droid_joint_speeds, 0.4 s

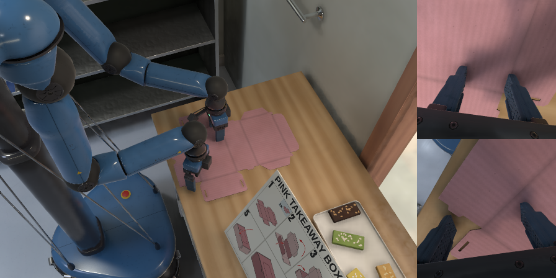R joints -3 -11 105 -1 -95 46, 356 -208 15, -2 -2 -100, 69 73 -3, 93. L joints -35 24 62 0 -86 33, 478 -66 14, 0 0 -100, 3 100 0, 55. Torso joints 801. Base. Camera 188 -842 1178, 18 53 -83, 93 -36 -3

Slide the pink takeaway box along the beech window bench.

[-0.15, 0.19, -0.18, 0.00, -0.01, 0.02, 0.00, 0.16, -0.01, 0.02, -0.01, 0.02, -0.04, 0.41, 0.000, 0.000, 0.000, 0.000]
